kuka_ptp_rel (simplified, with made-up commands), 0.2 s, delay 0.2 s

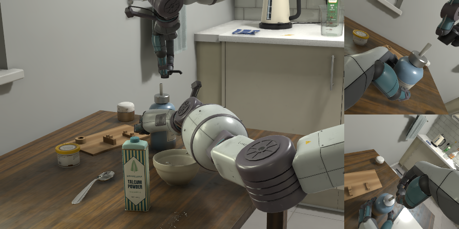R joints -1 130 26 95 89 -92 123, 723 -561 242, -1 0 -100, -13 -99 0, 18, tips 22 39 153, 34 78 154, 8 77 155. L joints 103 -10 -85 70 25 -32 117, 735 -550 68, -11 -86 -49, -99 12 1, 72, tips 22 -12 153, 30 -104 155, 6 -106 155. Torso joints 290. Base. Camera 731 1072 585, -2 -96 -28, -100 2 -3

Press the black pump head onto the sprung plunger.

R: PTP_REL {A1 -1.50, A2 1.27, A3 0.34, A4 -0.97, A5 0.54, A6 -0.11, A7 -0.06}
R: GRIP(2.9)
L: GRIP(57.4)
